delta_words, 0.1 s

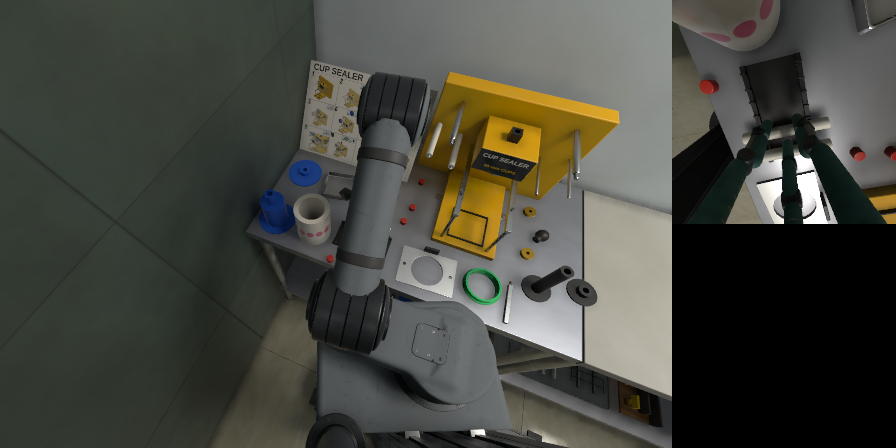R 97 804 416, -1 100 0, -13 0 99, 36. Base. Head -1 60. Camera 841, 0 87 50, 100 0 0

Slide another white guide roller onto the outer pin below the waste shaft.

R down 12 tipaway 0 B500500500
